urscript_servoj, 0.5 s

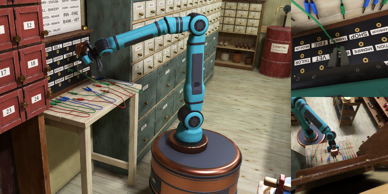R joints -36 -3 111 -48 39 67, 679 325 161, 77 -2 -64, 2 100 -1, 8. Camera -354 1794 678, 35 -86 -36, -92 -39 4
servoj([-0.6339, -0.0452, 1.9363, -0.8462, 0.6765, 1.1736])
rq_move(238)

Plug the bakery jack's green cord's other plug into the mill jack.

servoj([-0.7141, 0.0001, 2.0178, -0.9900, 0.6119, 1.3690])
rq_move(235)
